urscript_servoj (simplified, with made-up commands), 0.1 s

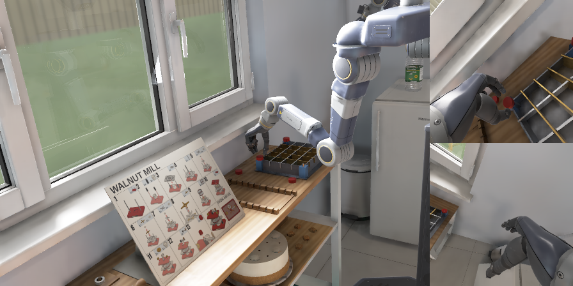R joints 74 84 -49 100 77 -96 18, 460 -374 422, 0 0 -100, 100 0 0, 96, tips 15 -12 123, 21 106 124, 4 106 125, -13 107 122, -28 104 102. L joints -12 21 4 86 -9 -71 13, 562 145 88, 0 0 -100, -100 -8 0, 36, tips 15 -21 124, 24 -72 125, 6 -72 125, -10 -40 66, -21 -39 59. Torso joints 616. Base. Camera -590 1290 706, 74 -59 -33, -65 -75 -10
right: servoj([1.2996, 1.4740, -0.8610, 1.7513, 1.3473, -1.6797, 0.3213])
right: rq_move(0)
right: set_thumb([0.015, -0.012, 0.123])
right: set_index([0.021, 0.106, 0.124])
right: set_middle([0.004, 0.106, 0.125])
right: set_ring([-0.013, 0.107, 0.122])
right: set_little([-0.028, 0.104, 0.102])
left: servoj([-0.2044, 0.3699, 0.0629, 1.4980, -0.1611, -1.2355, 0.2223])
left: rq_move(160)
left: set_thumb([0.015, -0.021, 0.124])
left: set_index([0.024, -0.072, 0.125])
left: set_middle([0.006, -0.072, 0.125])
left: set_ring([-0.010, -0.040, 0.066])
left: set_little([-0.021, -0.039, 0.059])
set_torso([0.616])
set_base([0.000, 0.000, 0.0000])

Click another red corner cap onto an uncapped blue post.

right: servoj([1.3005, 1.4743, -0.8600, 1.7527, 1.3482, -1.6805, 0.3219])
left: servoj([-0.2144, 0.3339, 0.0604, 1.6015, -0.1735, -1.3071, 0.2395])
left: rq_move(155)
left: set_thumb([0.015, -0.020, 0.124])
left: set_index([0.024, -0.073, 0.125])
left: set_middle([0.006, -0.073, 0.125])
left: set_little([-0.022, -0.039, 0.059])
set_base([0.000, 0.000, 0.0001])
